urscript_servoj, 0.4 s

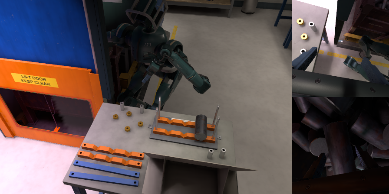R joints 74 55 -120 38 108 -86 -57, 348 -602 522, -52 -3 -85, 52 -81 -29, 73. L joints 66 66 -21 130 114 -100 3, 329 214 906, 23 -47 -85, -90 -44 0, 110. Torso joints 141. Base. Camera 1194 900 1725, -58 -46 -67, -62 78 -1
servoj([1.2896, 0.9670, -2.1010, 0.6616, 1.8809, -1.4969, -0.9876]) # right
rq_move(86) # right
servoj([1.1448, 1.1445, -0.3664, 2.2606, 1.9811, -1.7381, 0.0503]) # left
rq_move(0) # left
set_torso([0.141])
set_base([0.000, 0.000, 0.0000])

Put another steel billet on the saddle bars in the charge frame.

servoj([1.2308, 0.9752, -2.0861, 0.6724, 1.8869, -1.4460, -0.9826]) # right
set_base([0.000, 0.000, 0.0001])
